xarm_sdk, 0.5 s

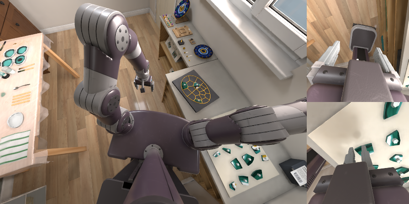R 157 -455 837, 0 1 -100, 18 -98 -1, 21. L 326 126 965, 0 0 -100, 0 -100 0, 94. Base. Camera -4 8 1588, 36 6 -93, 17 -99 0
right.set_servo_cartesian([157.2, -455.1, 837.0, -179.3, 0.0, 10.4])
right.set_gripper_position(189)
left.set_servo_cartesian([326.0, 125.7, 964.8, -180.0, 0.1, 0.0])
left.set_gripper_position(850)
base.move(0.0, 0.0, 0.0)

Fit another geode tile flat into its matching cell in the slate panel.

right.set_servo_cartesian([119.7, -481.1, 817.2, -179.3, 0.1, 9.9])
left.set_servo_cartesian([326.0, 125.3, 964.9, -180.0, 0.1, 0.0])
